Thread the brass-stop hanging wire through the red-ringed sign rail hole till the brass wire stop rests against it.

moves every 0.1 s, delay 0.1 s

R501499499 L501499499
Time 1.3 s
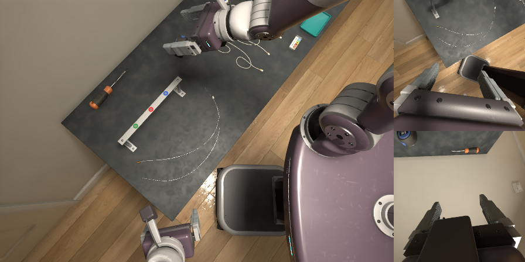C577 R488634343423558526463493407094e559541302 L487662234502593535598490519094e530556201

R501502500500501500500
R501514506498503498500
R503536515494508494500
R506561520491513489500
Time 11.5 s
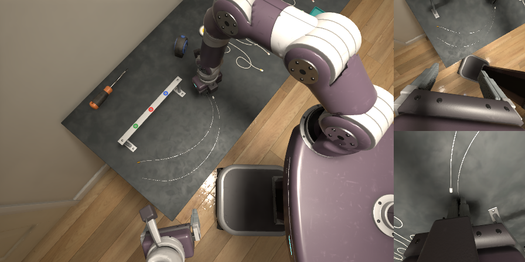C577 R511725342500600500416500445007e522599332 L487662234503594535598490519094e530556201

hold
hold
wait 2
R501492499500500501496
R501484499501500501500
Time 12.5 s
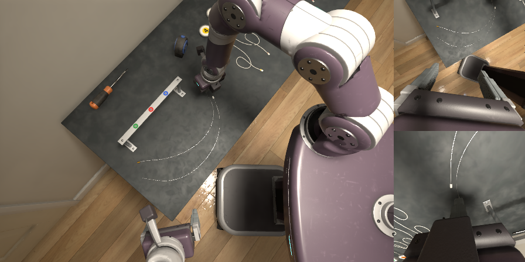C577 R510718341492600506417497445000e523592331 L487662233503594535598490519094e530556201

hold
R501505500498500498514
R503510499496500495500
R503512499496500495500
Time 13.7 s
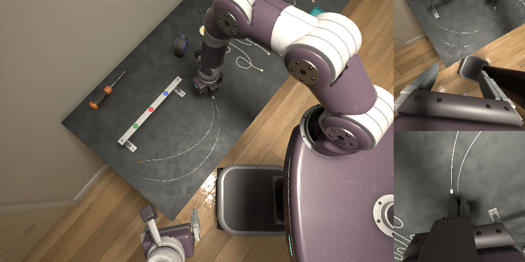C577 R511725341500600500417500445008e521599332 L487662234502594535598490519094e530556201

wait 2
R501500500
hold
R500500499
hold
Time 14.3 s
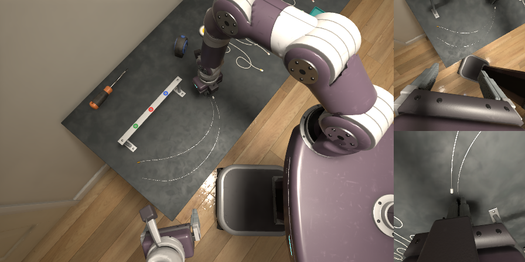C577 R511726342500600500417500445008e521599332 L487662234503594535598490519094e530556201

hold
hold
hold
R501499500500500500497
hold
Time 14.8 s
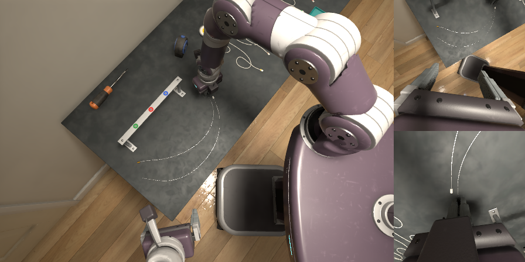C577 R511726342500600500417500445007e521600332 L487662234503594535598490519094e530556201

hold
hold
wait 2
R501491499
R500483499501500501500
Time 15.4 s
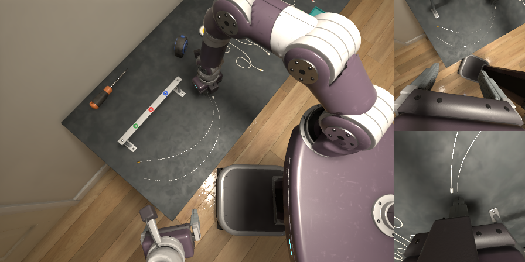C577 R511726342500600500417500445001e521600333 L487662234502594535598490519094e530556201

R499480498505499506500
R499479496509499511500
R498478494511498513500
R497478492512497513500
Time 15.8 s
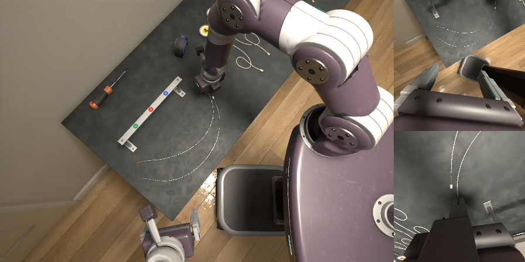C577 R510718341491599507417497444001e523591330 L487662234503594535598490519094e530556201

R495478490511497513500
R493478488510496513500
R492479486510495513500
R492481486509494512500
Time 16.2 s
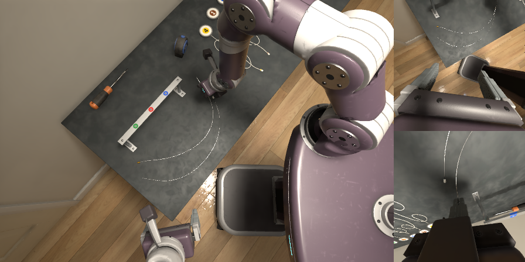C577 R508708337471593522422490439001e525585324 L487662234503594535598490519094e530556201

R495488490506496508500
R498496496
hold
hold
